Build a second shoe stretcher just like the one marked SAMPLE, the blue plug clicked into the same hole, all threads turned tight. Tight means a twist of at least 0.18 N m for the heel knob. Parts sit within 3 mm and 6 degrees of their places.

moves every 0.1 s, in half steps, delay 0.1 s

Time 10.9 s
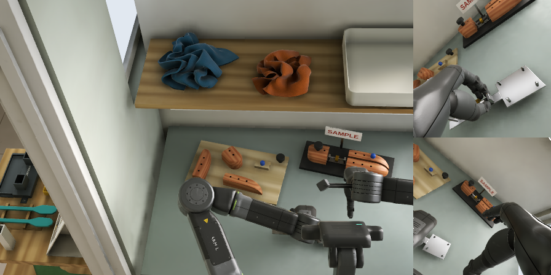C551 R567840467500600500512500599096t515488623i521606624m504606625r487607622l472604602e641803427 L535886470500600500492500400007t515463624i524442626m507439625r490459557l478460552e454820455

L386492524500468500500e404518447
L395494523500468500500r500498499l500499499e416518447
L413494517500474500500
L425496516500478503500
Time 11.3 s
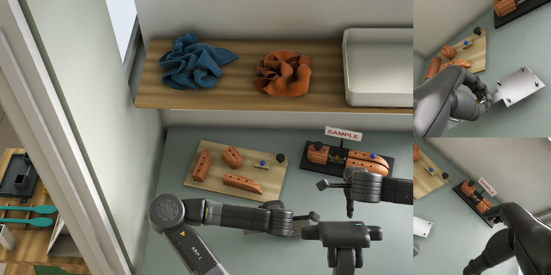C551 R566840467500600500512500599096t515488623i521606624m504606625r487607622l472604602e641803427 L514885474501600500514500401007t515463624i524442626m507439625r490457556l478458551e437824445

L433498514500480503500
L447510512501482502500
L468524507
L486530501500496500500
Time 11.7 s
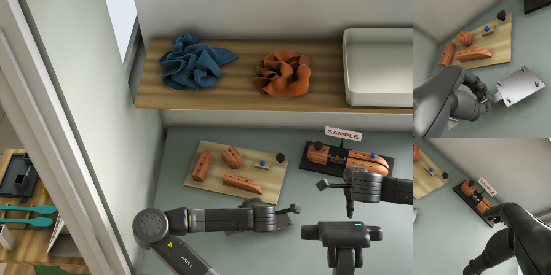C551 R566839467500600500512500599096t515488623i521606624m504606625r487607622l472604602e641803427 L501888477500600500527500404007t515463624i524442626m507439625r490457556l478458551e430829439

L499528498
L500516497
hold
L500498497
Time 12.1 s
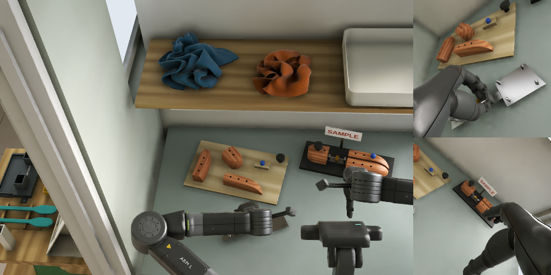C551 R566840467500600500512500599096t515488623i521606624m504606625r487607622l472604602e641803427 L500892477500600500527500404007t515463624i524442626m507439625r490457556l478458551e430831440

hold
hold
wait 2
L504496499
hold
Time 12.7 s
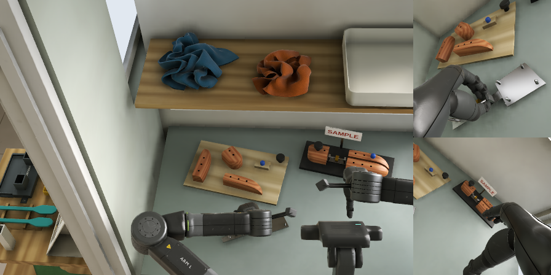C551 R566840467501600500512500599096t515488623i521606624m504606625r487607622l472604602e641803427 L500892477500600500527500404007t515463624i524442626m507439625r490457556l478458551e430831440

hold
hold
L500498497t501489496i499507497m499504498
Lt500496499i500502499m500501499
Lt500501500i500499500m500499500
